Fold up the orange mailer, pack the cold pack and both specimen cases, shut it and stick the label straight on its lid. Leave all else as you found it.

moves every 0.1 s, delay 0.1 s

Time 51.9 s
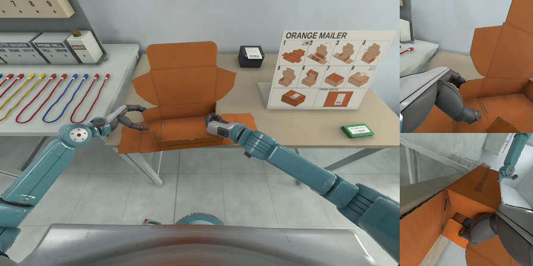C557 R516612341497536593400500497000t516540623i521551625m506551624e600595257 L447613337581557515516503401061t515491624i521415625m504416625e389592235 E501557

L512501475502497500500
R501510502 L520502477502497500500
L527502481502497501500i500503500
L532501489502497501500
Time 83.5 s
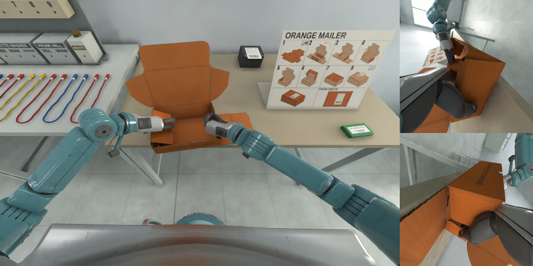C557 R515612341499536593400500499000t515538624i521550624m506551624e598596257 L460615332496581559401504487061t516476623i522400623m501401624e395594250 E501557

Lt502472490i499536500m504526499
Lt503471490
Lt503470489i498536499m503527499
hold
Lt503468488i498538499
hold
L487512504t503466487i499539499m504528499
hold
L485512504
L484512503
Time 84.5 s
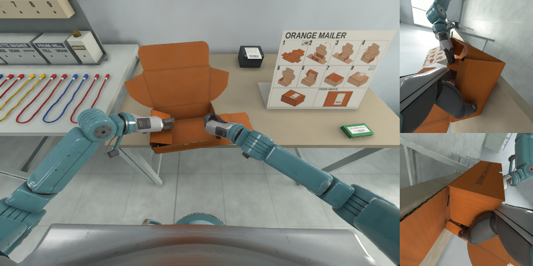C557 R515612341499536593400500499000t515538624i521550624m506551624e598596257 L460615332495581559401504487060t516476623i523401623m501401624e395594250 E501557

hold
L487512503497499504500
hold
hold
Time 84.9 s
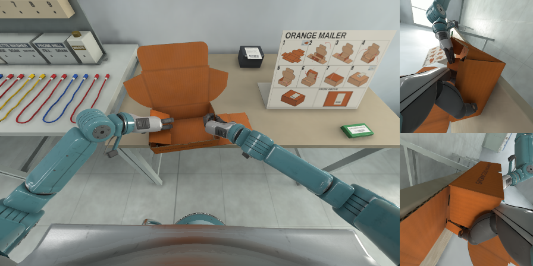C557 R514612341499537593400500499000t515538624i521550624m506552624e598596257 L459615332495581559401503487060t515476623i523401623m501401624e395594250 E501557

R505511503506500500500t504533483i498481490m499490494 L491511503t503473491i498534500m503526499
R503508502504500500500t504528487i499484492m499491496 L494510502t502478493i498530501m503524500
R501505501503500501500t503525489i499487493m499492496 L496510502t502481495i498527501m503522500
R501503501501500501500t503523490i499488494m500493497 L496509502t501483495i498525501m503521500
R501503501499500500500t503521491i501489495m500494497 L495509502t501483496i498522501m503519500
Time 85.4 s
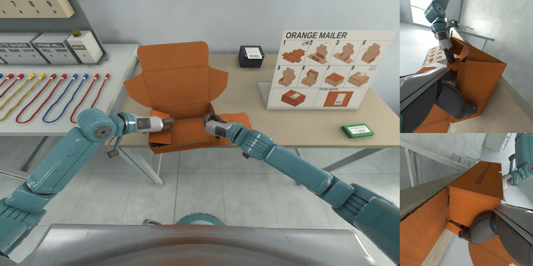C557 R514612340500539592400500500000t514538624i518550624m504552624e598596257 L460614332494581559401503487061t515479624i522404624m501404624e396594250 E501557

R502503501498499499500t504520492i502490496 Lt502483496i499518501m503516500
R503505500497500499500t503519493i501491496 L496509501i499515501m503515501
R502506499497500499500m500494498 Lt502483497i499514501m503514501
R502507498t503518493i499492496m500495498
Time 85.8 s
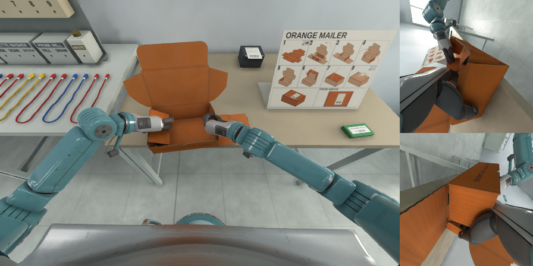C557 R515612340499542591400500499000t514537624i521550624m504552624e599595259 L460614332494581559401502487061t515482624i522408625m501406624e396594250 E501557

R502507498498501500500i498493497 Li499513501m503513501
R502507499499501500500
R501506499501501500500
R502508500503501500500
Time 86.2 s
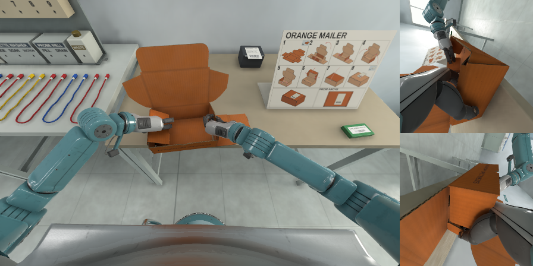C557 R515612339499543590400500499000t514538624i520550624m504553625e599595258 L460614332494581559401502487061t515483624i522408625m501406624e396594250 E501557

R502510500504501500500
R502511499
R502513499503500499500
Rt503517494
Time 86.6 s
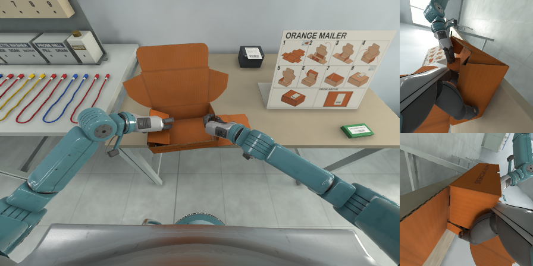C557 R515612339499541591400499499000t514538624i520550624m504553625e599595258 L460615332494581559401502487061t515483624i522408625m501406624e396594250 E501557

hold
R502512500504501500500
Lt503483497i499512501
hold
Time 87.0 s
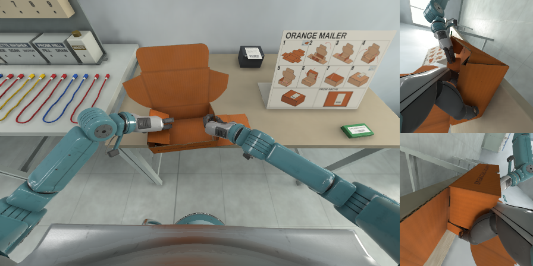C557 R514612339499542591400499499000t513538624i520550624m504553625e599595258 L460615332494581559401502487061t515483624i522408625m501406624e396594250 E501557

hold
R502509500 L497511501
R501507500502500500500 L498512501
R501505501501500500500 Lt501484498i499514501m503514501
R501503501499501500500
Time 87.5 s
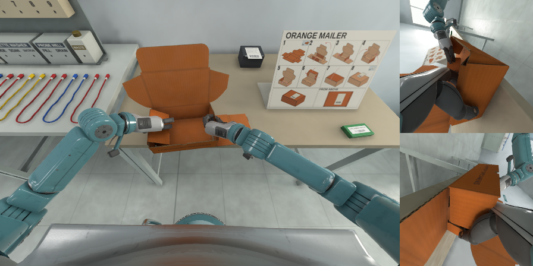C557 R514612339499543590400500499000t514538624i520550624m504553625e599595259 L460615332494580559401503487061t514484624i522409625m501407624e396594250 E501557

R501503501497501499500
R500502502495500499500
R500502502493500499500
R501502502492501499500
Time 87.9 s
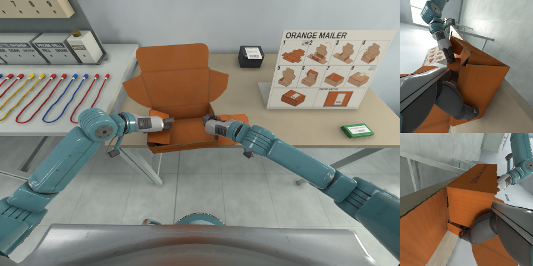C557 R514612339499549587400501499000t513538624i520550624m504553624e599593262 L460615332494581559401503487061t514485625i522410625m501408624e396594250 E501557

R501502501494501499500
hold
R501504500
R501505499501500500500
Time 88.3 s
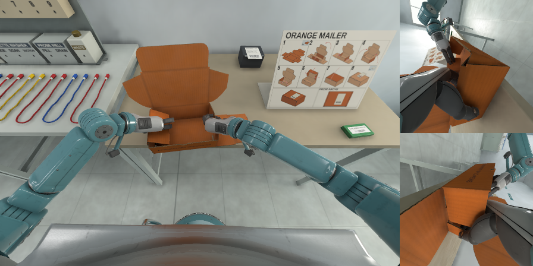C557 R514612339500553585400501499000t513538624i520550624m504553625e599592263 L460615332494581559401503487061t514485625i522410625m501408624e396594250 E501557

R501506498503500500500
R501506498503501500500
R501505499503501501500
R500505500502501501500
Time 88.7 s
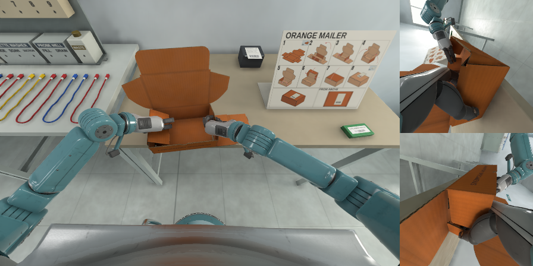C557 R514613338499548588400500499000t513538624i520550624m504553625e599594260 L460615332494581559401503487061t514485625i522410625m501408624e396594250 E501557

R501505500503501500500
R501507500504500500500
R501508500505500500500
R501511499505501500500
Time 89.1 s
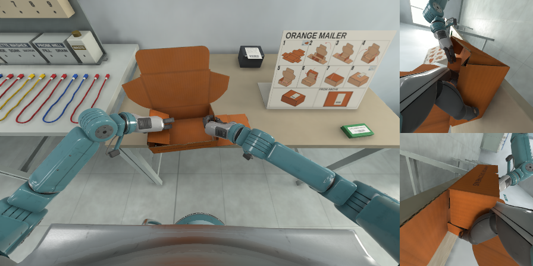C557 R514613339498544590400499499000t513538624i520551624m504553625e599595258 L460615332494581559401503487061t514484625i522410625m501408624e396594250 E501557

hold
hold
R502511500504500499500
hold
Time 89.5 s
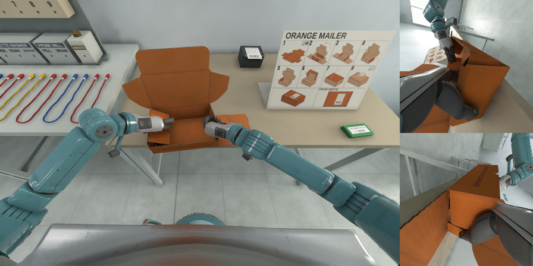C557 R514613338499545590400499499000t513538624i520551624m504553625e599595258 L460615332494581559401503487061t514484625i522410625m501408624e396594250 E501557

Rt503515495 L496511502t502487498i499509500m502509500
Rt503513495i501494497m501496498 L497505502497500503500t501495499i500503500m501503500
Rt503511496i501495498 L499499502497501503500t500501500i500499500m500499500
Rt503510497m500497499 L501497502t500501500
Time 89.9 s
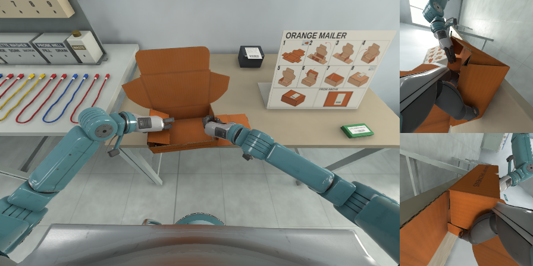C557 R514613338499545589400499499000t514538624i521551624m505553625e599595258 L460614332494581558401501488063t515485624i522408625m501407624e396594251 E501557

Ri499496499 L502497502t499502500i500499500m500498500
Rt502509497 L503498502t499502500i500499500m500497500
Ri500497499 L503498501499500500500t499507500i500496501m501494501e505503502
Rt502509497 L503497499498501497500t500518500i499493501m502489502
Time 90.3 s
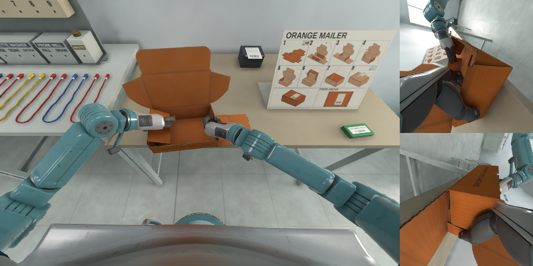C557 R514613338499545589400500499000t514537624i521551625m504553625e599595258 L461613332493582557401500488071t514490625i522404625m501403624e397594253 E501557

L503496498496503494500t501522499i499489499m503487501
Rt502508498 L502495498496503492500t501513499m503492500
L502494498496503492500i500495499m502499500
L502494497496503492500m501503500
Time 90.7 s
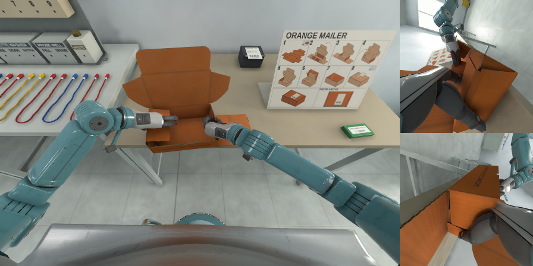C557 R514613338499545590400500499000t513537624i521551625m504553625e599595258 L463610331504585553401510491096t515509624i521394624m504392625e396593253 E501557

L502494497495503491500i500499500m500507500
R502511502 L502494498495502491500t501493501i500504501m500503500
R502511504504500500500 L502494498496502491500t501489502i500508503m500502501
R502512505503500500500 L501495498496503491500t500492502i500505502
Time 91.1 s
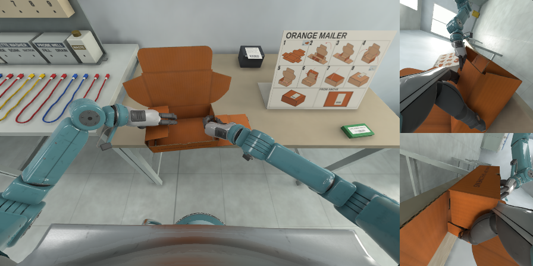C557 R514613338499545589400499499000t513537624i521551625m504552625e599595258 L464607329517587547403522494093t515504625i521396625m504396625e395593253 E501557

R502512507503501500500 L501496498495502491500t500496500i500503501m500502500
R502513508502501499500 L501496498495502491500
R502513507 L501496499496502490500t502493501i500504501m500502500
R501512506502500500500 L500497499496502490500t502495501i500501500
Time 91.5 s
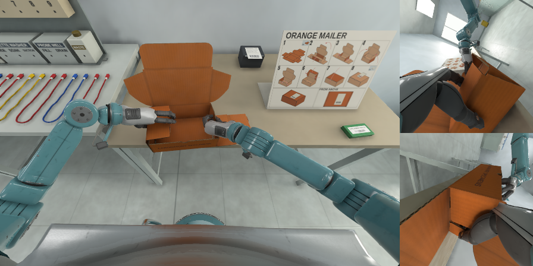C557 R514614340499547588400500499000t513537624i521550625m504552625e599594260 L465605328531586540407535496090t514504624i521399626m504399626e395593251 E501557

R502512505 L499498499495501491500i500501501
L499499500497501494500t501497500
Lt501498500i500499500m500499500
R502511503
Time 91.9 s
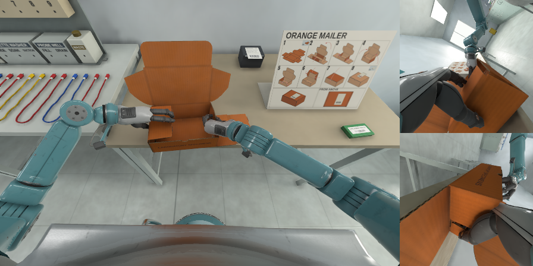C557 R514614341498547588400499499000t513537624i521550625m504552625e599594261 L464604327539585536410544496089t514503624i521399626m504399626e395593251 E501557

hold
Lt501499500
hold
L500500500500500499500t501495501i500502501m500501500
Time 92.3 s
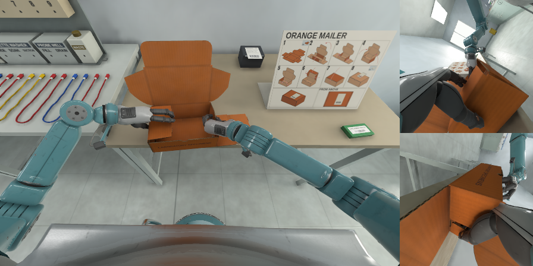C557 R514614341498547588400499499000t513537624i521550625m504552625e599594261 L464604327539585536410543495090t514504624i521399626m504398626e395593251 E501557

L500499499500502496500t501492502i500504501m500502500
L499498498501505492500
L496498499500506489500i500501500
L494498500499505487500
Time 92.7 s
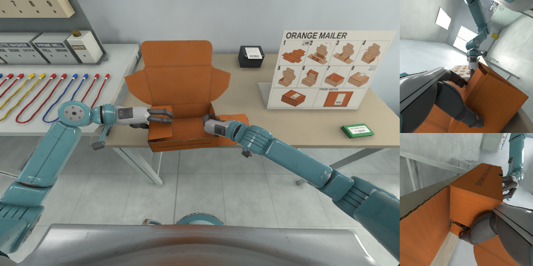C557 R514614341498547588400499499000t513537624i521550625m504552625e599594261 L464603326549580535415552501084t513502625i521405627m504400626e396594249 E501557

L494500501499503487500
L495501501498503490500t502495500
L496502501499502493500
hold
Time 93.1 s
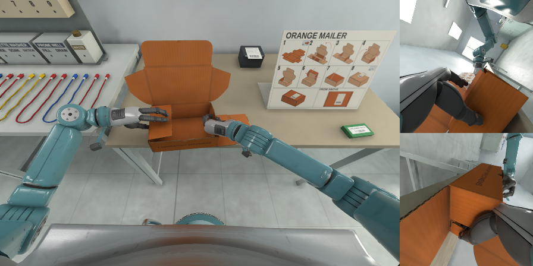C557 R514614341498547588400499499000t513537624i521550625m504552625e599594261 L462602326562572531424565503080t514499625i521406628m504400626e398597248 E501557

Li500497499
R500501501500500500500 L500501501t501497500m500501500
hold
R500501502
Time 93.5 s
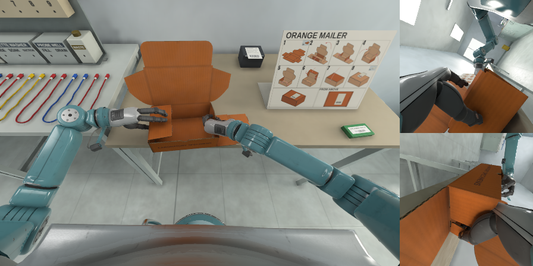C557 R514614340498549587400499499000t513537624i521551625m504552625e599593262 L461603326563571531424565503078t515498625i521408628m504401626e398597248 E501557

Lt500497501i500497499m500501500
hold
hold
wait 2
R502507501502500499500 L502500500
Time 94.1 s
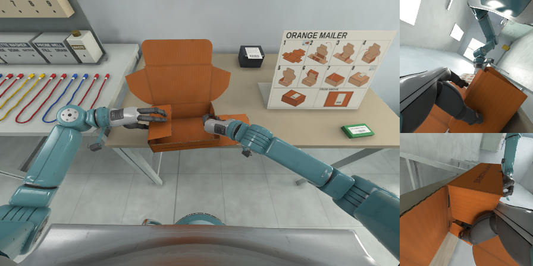C557 R514614341498548588400499499000t513537624i521551625m504552625e599593261 L461602326563571531424565503077t515497626i520409628m504402626e398597248 E501557

R503511502504501499500t503518494i499491496m501495498
R503512501t505530486i498483491m501490495 L501501501t501497500
Rt507539478i497477487m501487493 L499502501
L498503501
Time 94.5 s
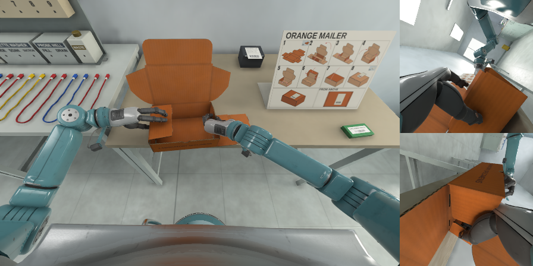C557 R514614341499547588400499499000t513538624i521550624m504551625e599594261 L462603326563571531424565503077t514497625i520409628m504402626e399597248 E501557

Rt508539478i498476487m501487493 L499503501499500501500
L500504501499499505500
L501505502500498508500
L501505502500497510500
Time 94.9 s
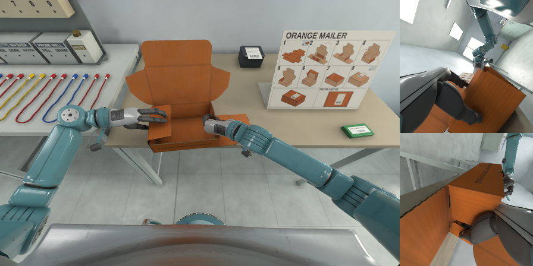C557 R514614341499548588400500499000t513539624i520550625m504551625e599594261 L461604326559575531421561502075t515496625i520409628m504402626e397596248 E501557

L502505501501497511500
L502505501501496512500
L502505501501496513500
L502505502501496513500
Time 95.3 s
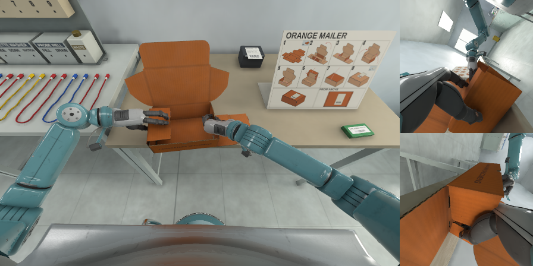C557 R514614341499548588400500499000t513539624i520550625m504551625e598594262 L461606327544583535412547498075t516495625i520409628m504402626e394593249 E501557

L503506501501496513500
L503505501501496511500
L502504501501497508500
L501503501501499504500i501497499
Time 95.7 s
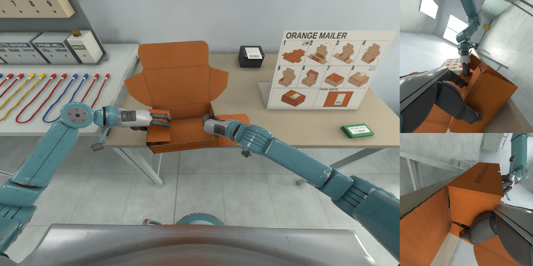C557 R514614341499548588400500499000t513539624i520549625m504551625e598594262 L461608327527588538405532494075t516495626i520407628m504402626e393591250 E501557

hold
hold
hold
Li500498499
Li500498499
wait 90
Li501499499
hold
hold
Li500498499
hold
hold
hold
hold
hold
hold
hold
hold
hold
hold
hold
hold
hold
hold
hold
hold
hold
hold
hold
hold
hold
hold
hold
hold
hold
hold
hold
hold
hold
L503499501500501496500
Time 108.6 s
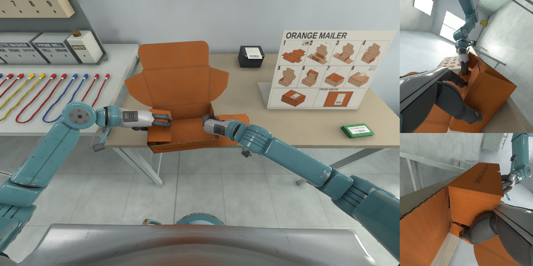C557 R514614341499548588400500499000t513539624i520549625m504551625e598594262 L461608327525588539405530494076t516495626i520406628m504402626e392591250 E501557

L505496500500503492500
L504495499501503491500
L502496500501503492500
L501499500500502494500
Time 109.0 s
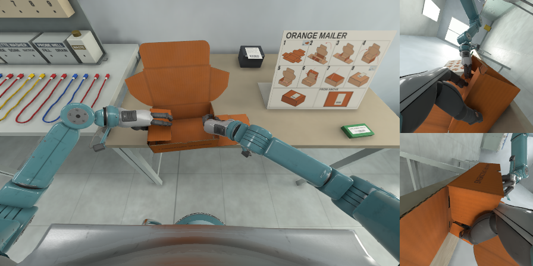C557 R514614341499548588400500499000t513539624i520550625m504551625e598594261 L463607327535585539408540497077t515496625i520408628m504402626e394593249 E501557

L499501501500501496500
hold
L498502501
L498503501500500501500
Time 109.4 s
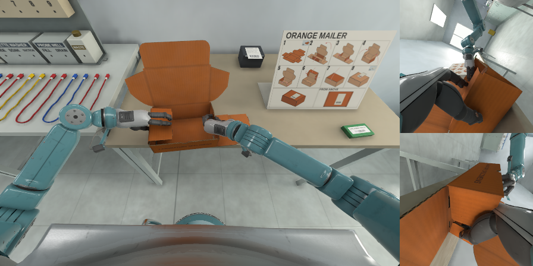C557 R514614341499548588400500499000t513539624i520549625m504551625e598594261 L463606327540583539410544499077t515496625i520408628m504402626e394593248 E501557

L498504501500500502500t500498500
L498504501500499503500
L499504501499498504500
L499504502499498505500
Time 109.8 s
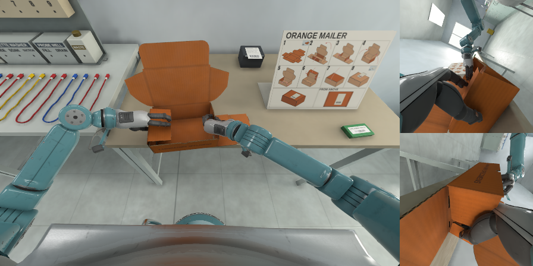C557 R514614341499548588400500499000t513539624i520549625m504551625e598594261 L462608327537584539409541498075t515495625i520408628m504402626e393593248 E501557

L499504502499498506500
L499504502499498507500m500501500
L499504502499497507500
L499505502499498505500
